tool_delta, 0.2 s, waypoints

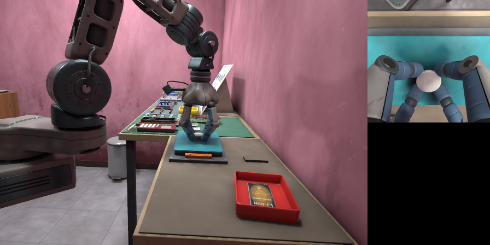R 50 197 732, 0 100 0, 74 0 67, 29, tips 0 -25 156, 25 0 156, 0 24 156, -24 0 156. Base. Camera 240, 1 21 98, 100 -3 0

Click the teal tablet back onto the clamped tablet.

R501501497501500499485t500524486i464500476m501465476r535500476 B500500500
